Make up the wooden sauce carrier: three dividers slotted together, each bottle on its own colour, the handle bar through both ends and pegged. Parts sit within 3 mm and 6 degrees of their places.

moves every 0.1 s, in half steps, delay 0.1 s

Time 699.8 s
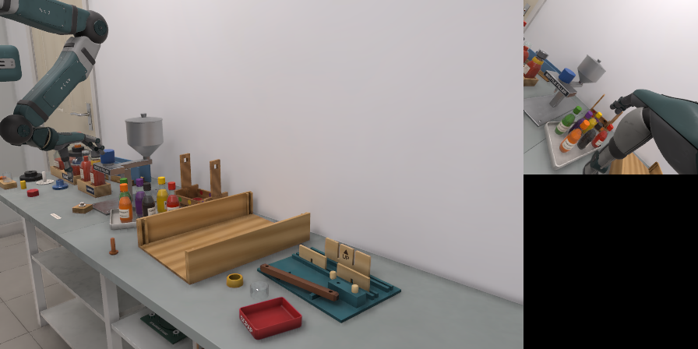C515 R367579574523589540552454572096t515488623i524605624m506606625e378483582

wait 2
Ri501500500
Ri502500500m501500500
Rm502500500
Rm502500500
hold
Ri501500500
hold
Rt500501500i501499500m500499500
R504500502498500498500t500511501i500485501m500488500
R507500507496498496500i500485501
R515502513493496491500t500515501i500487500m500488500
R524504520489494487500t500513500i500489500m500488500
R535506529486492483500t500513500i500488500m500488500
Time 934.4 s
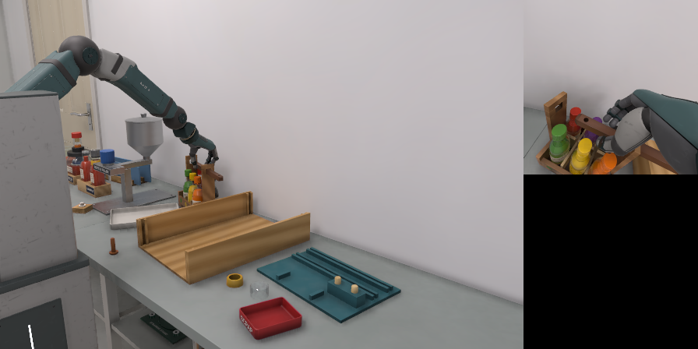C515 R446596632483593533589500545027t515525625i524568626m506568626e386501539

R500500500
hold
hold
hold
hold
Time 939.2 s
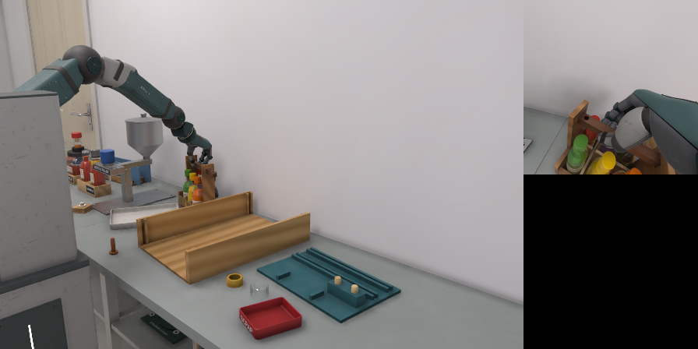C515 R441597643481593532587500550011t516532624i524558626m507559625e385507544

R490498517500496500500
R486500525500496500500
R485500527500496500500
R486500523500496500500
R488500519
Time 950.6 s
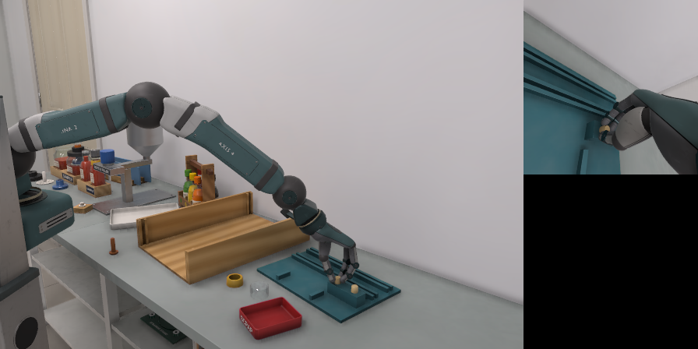C515 R544626485502599486599500515007t515536624i524558626m506557625e440527487

hold
Ri499492497
hold
hold
R500490500
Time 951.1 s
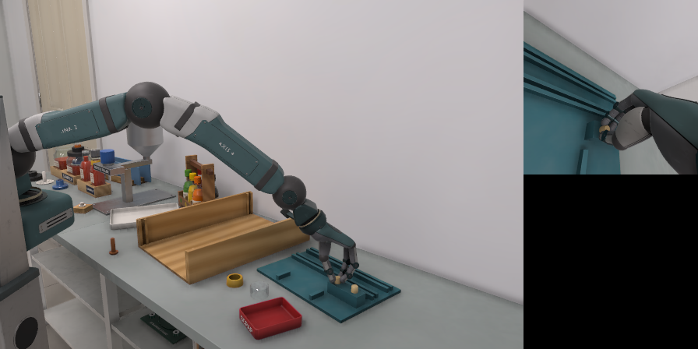C515 R544626485502599486599500515006t515536624i524557625m507557625e440527487

R500476500
R498454502
R495436506
R481432528500496502500
R465440553500492502500
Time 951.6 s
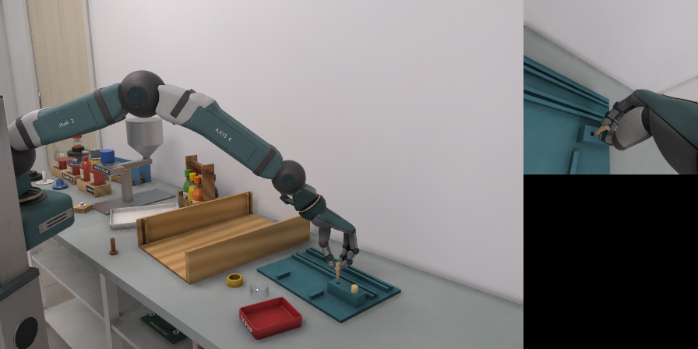C515 R543616486503599486599500515006t515536624i524557625m507557625e438521488

R451456574500488500500
R444470585500486500500
R442478589500484502500
R443480591500484502500
R441480591500484500500
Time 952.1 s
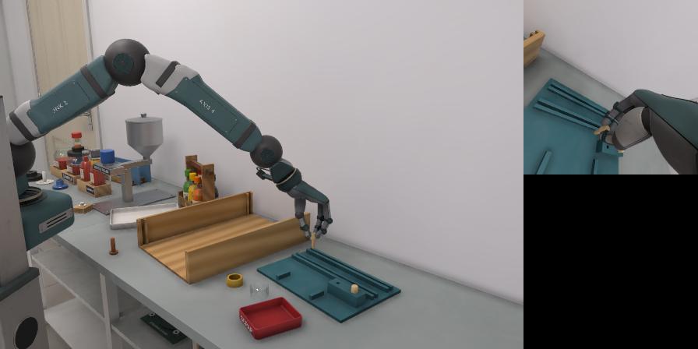C515 R529606507504599486596500527006t515536624i524557625m507557625e429505495

R441478591500484500500
R441478591500484502500
R441480593500482502500
R441480593500482500500
R441478593500482500500
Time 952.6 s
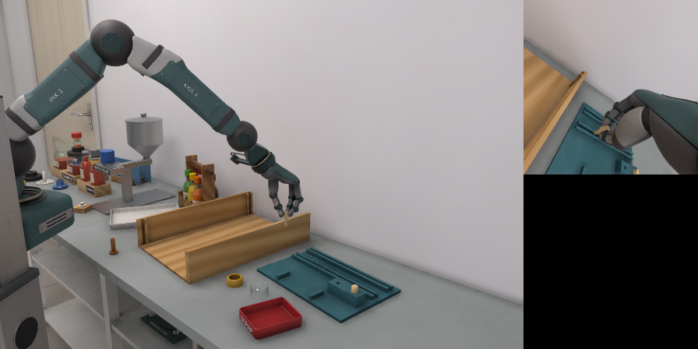C515 R514601530506599487591500542006t515536624i524557625m507557625e419495504

R441478593500482502500
R441480593500480502500
R441480591500480500500
R439478593500480500500
R439478593500480500500
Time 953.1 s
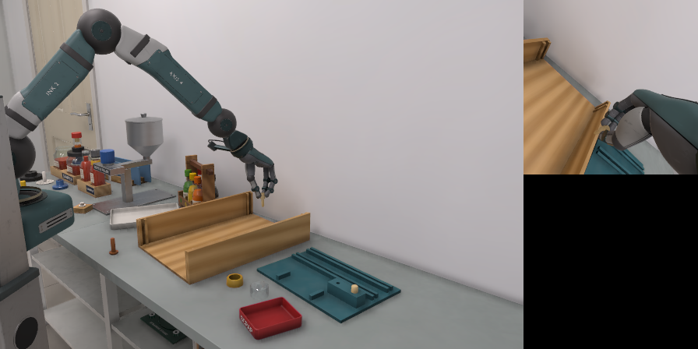C515 R498595553509599488582500557006t515536624i524557625m507557625e410488512

R439480593500480500500
R441480593500480500500
R439480593500480502500
R439478593500480502500
R439478593500480500500
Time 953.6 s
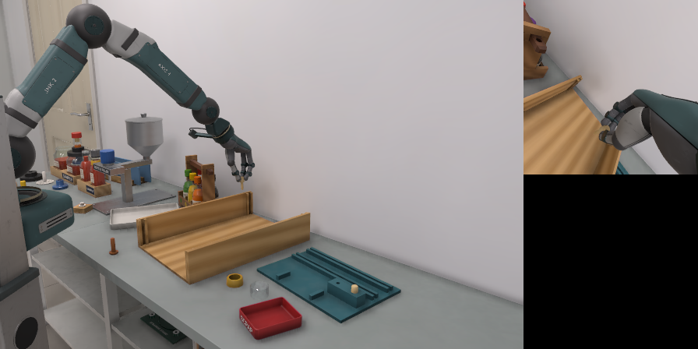C515 R483590577510599489570501572006t515536624i524557625m507557625e401485518

R439480591500480500500
R439480591500480500500
R439478593502480500500
R439478591502482500500
R442482583500482500500
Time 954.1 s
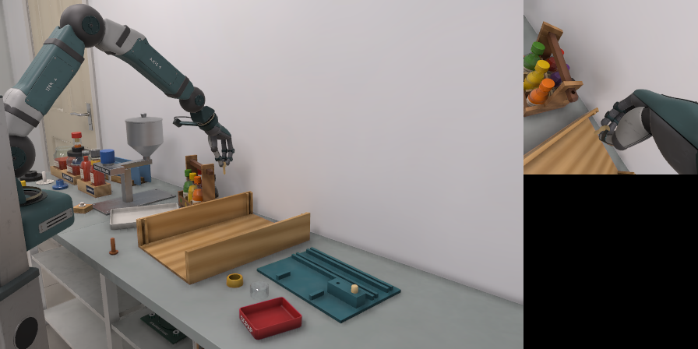C515 R467584600513599491555500583006t515536624i524557625m507557625e395484525

R449484576500484500500t502514495m499494498
R458486562500488500500
R467488549500490500500
R477492534
R484496521500496500500
